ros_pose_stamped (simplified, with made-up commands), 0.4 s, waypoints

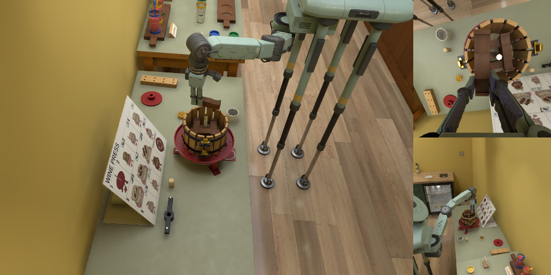R 622 489 282, -3 -5 -100, 19 98 -6, 25. Base. Camera 615 1498 1180, -3 -67 -74, -100 -3 6
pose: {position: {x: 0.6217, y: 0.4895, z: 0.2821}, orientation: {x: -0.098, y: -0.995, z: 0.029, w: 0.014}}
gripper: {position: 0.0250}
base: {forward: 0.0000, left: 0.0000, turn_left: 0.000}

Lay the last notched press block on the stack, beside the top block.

pose: {position: {x: 0.6172, y: 0.4996, z: 0.2331}, orientation: {x: -0.001, y: -0.999, z: 0.032, w: 0.013}}
gripper: {position: 0.0000}
base: {forward: -0.0001, left: 0.0006, turn_left: 0.000}
